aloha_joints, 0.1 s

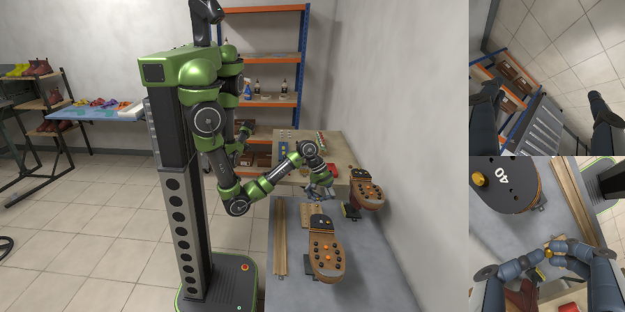R joints -25 8 118 -30 -97 -141, 498 -83 1025, 1 0 -100, -91 42 -1, 5, tips 0 -12 129, 12 11 130, -12 10 130. L joints 79 -14 117 -28 -108 -33, 83 564 884, -2 48 -88, -70 -63 -33, 126, tips 0 75 145, 12 -74 147, -12 -74 147. Torso joints 698. Base. Camera 306 -954 1703, -16 86 -48, 99 16 -3
[1.379, -0.251, 2.038, -0.487, -1.891, -0.583, 1.00, 0.000, 0.075, 0.145, 0.012, -0.074, 0.147, -0.012, -0.074, 0.147, -0.443, 0.142, 2.066, -0.523, -1.691, -2.462, 0.04, 0.000, -0.012, 0.129, 0.012, 0.011, 0.130, -0.012, 0.010, 0.130, 0.698, 0.000, 0.000, 0.000]

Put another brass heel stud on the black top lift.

[1.379, -0.251, 2.038, -0.487, -1.891, -0.583, 1.00, 0.000, 0.075, 0.145, 0.012, -0.074, 0.147, -0.012, -0.074, 0.147, -0.325, 0.132, 2.135, -0.539, -1.761, -2.472, 0.02, 0.000, -0.010, 0.128, 0.012, 0.010, 0.129, -0.012, 0.008, 0.129, 0.698, 0.000, 0.000, 0.000]
